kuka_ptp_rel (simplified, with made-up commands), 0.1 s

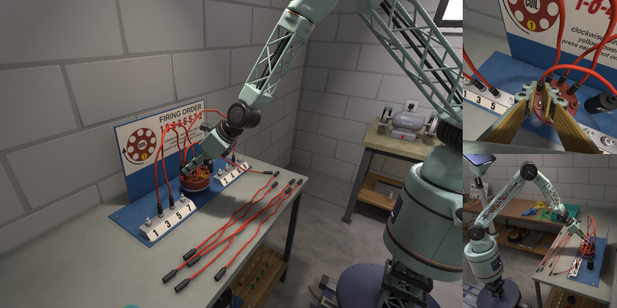R joints -32 45 109 41 -18 -27, 870 447 145, 64 16 -75, 26 -97 1, 16. Torso joints 143. Base. Camera 249 1042 661, 51 -73 -47, -81 -58 2

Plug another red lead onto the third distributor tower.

GRIP(0.0)
